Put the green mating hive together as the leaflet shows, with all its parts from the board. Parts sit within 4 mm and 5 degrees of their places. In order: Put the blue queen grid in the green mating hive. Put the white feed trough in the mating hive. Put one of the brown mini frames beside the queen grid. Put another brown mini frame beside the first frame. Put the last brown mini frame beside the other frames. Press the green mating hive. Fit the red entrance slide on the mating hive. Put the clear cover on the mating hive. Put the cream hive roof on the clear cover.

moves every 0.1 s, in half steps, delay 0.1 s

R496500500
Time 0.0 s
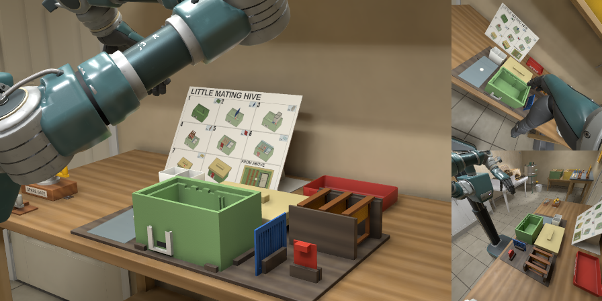C514 R454539530499600500560501580096t515488623i521606624m504606625r487607622l472604602e507499462

hold
Ri501500500r500489501l500498501
Ri502500500m501500500r500458494l502476507
Rm502500500r502437467l506446496
Rm502500500r503449447l507439468
Ri501500500r502476456l505461455
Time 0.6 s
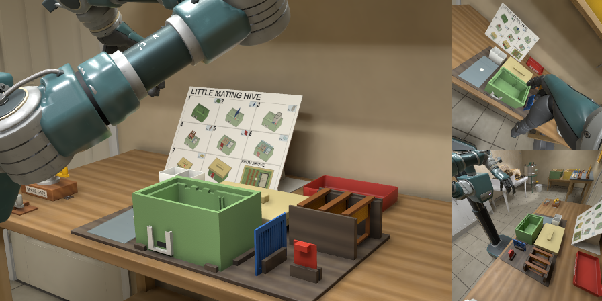C514 R454539530499600500560501580096t515488623i523605624m505606625r488563614l474577609e507499462

Rr501496479l501489465
Rl500501483
Ri500498501r500501495
R508508501500504500500t500506501i500491501m500494500l501500497
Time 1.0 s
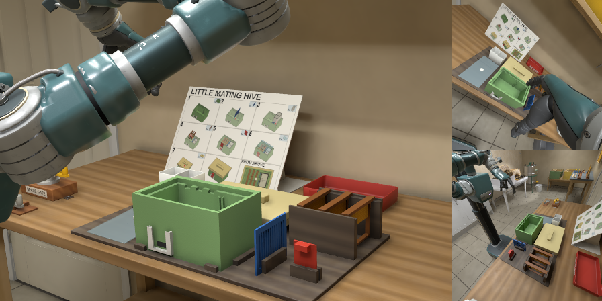C514 R454539530499600500560501580096t515488623i524605624m506606625r490539570l478539563e507499462

R524520503500512500500t500511501i500486501m500488500
R544536503500522500500t500511501i500488500m500488500
R556546504500530500500t500512500i500490499m500488500
R558550504500534498500t500513500i500489500m500488500
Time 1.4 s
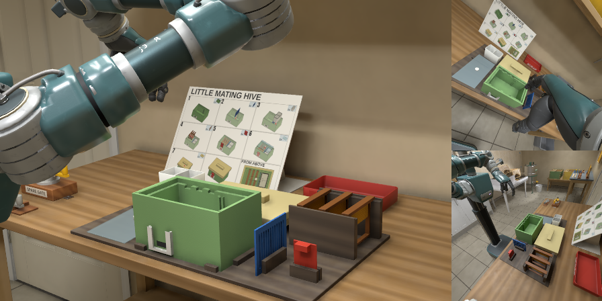C514 R459543531499600500566501575081t515498624i524592626m506596625r490540566l479539560e508501461

R556546506500538498500t500513500i500488500m500488500
R550542505500538498500t500513500i500487500m500488500
R548540505500538500500t500511500i500488500m500488500
R546538503500538500500t500510500i500488500m500488500e502506500
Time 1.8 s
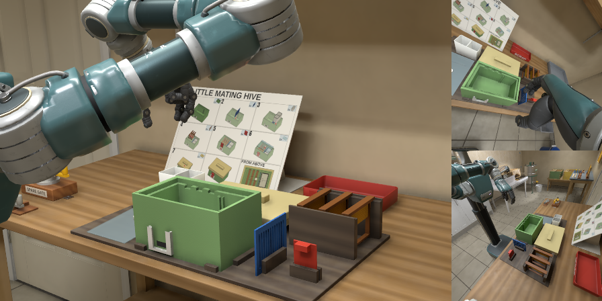C514 R471553532499600500583501556052t515513624i524578625m506581625r490540566l479539560e511506460

R544536503500538500500t500509500i500493500m500488500e496492502
R542534504500538498500t500509500i500495500m500495500e495490506
R540534504500536498500t500503500i500497500m500495500e495496510
R540536504500538498500t500504500m500497500e493494511
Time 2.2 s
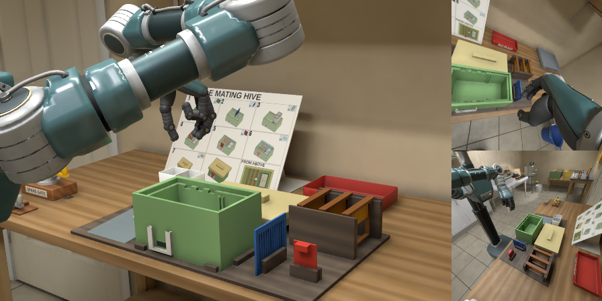C514 R481560533499600500595501532028t515524624i524567625m506567625r490540566l479539560e511506461

R540534502500538500500t500501500m500499500e495496510
R540534504500538500500t501509498i500495499m500496498r500500499l500500498e499506514
R542534504500538500500t500502500i500499500m500499500r500499500l500500499e498508516
R542536504498538498500t500506499i500497499m500496499r500500499e494500517
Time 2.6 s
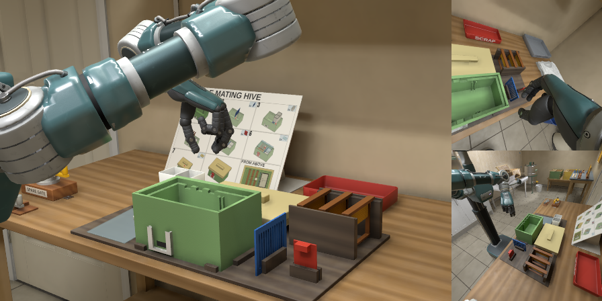C514 R490567534499600500600501506021t515528624i524564625m506565625r490540566l479539560e510506464

R542534502498538498500t501510497i499495498m500494498r500500497l500500498e494500517
R542534504500536498500t500498500i500502500m500501500r500500501l500500501e498512518
R544538505500538500500e502522516
R548540505500538500500t499493502r500500502
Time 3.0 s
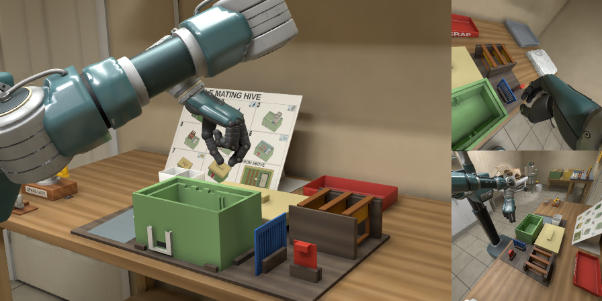C514 R499575534500600499598500480008t516537622i523559624m506560623r490540564l479539558e509507467

R550542505500538500500
R550548503500538498500
R550558503500538498500
R544566503500532498500
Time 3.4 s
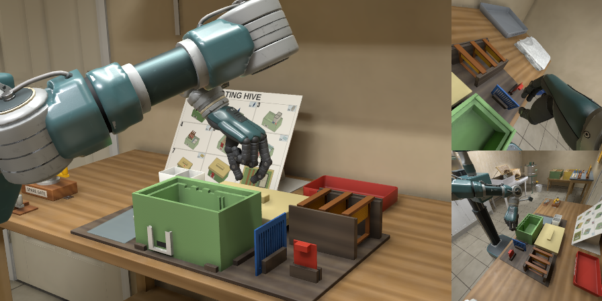C514 R509584536499600500589500455020t515529624i524564625m506564625r490540566l478539560e509513471

R536570504500524500500
R522562502500514500500e500534518
R508548501
R500528498
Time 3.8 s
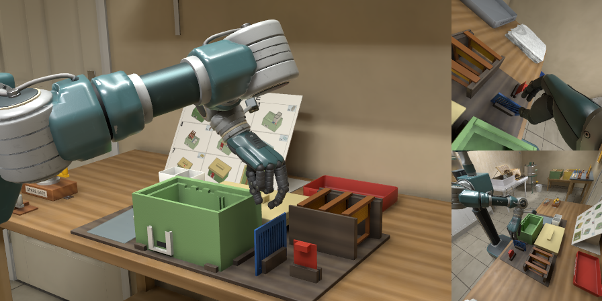C514 R518597536499600499579500439020t515529624i524564625m506564625r490540566l478539560e510521475

R498514498
R498504500
hold
hold
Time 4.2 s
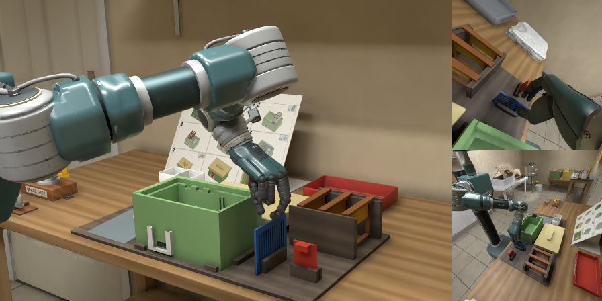C514 R518602536500600499579500439020t515529624i524564625m506564625r490540566l478539560e510523476

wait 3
R496496500
R494496499
hold
hold
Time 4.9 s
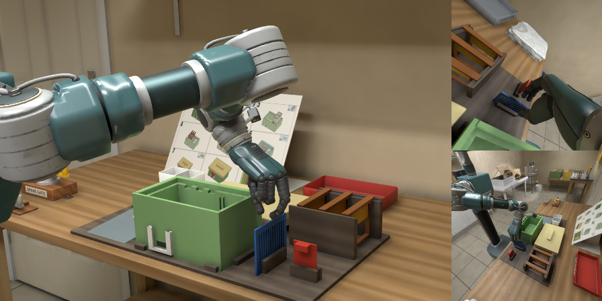C514 R518601536500600499579500439020t515529624i524564625m506564625r490540566l478539560e510523476

hold
R498500498
R500504498
R502508500
R504510500500502500500
R502510502
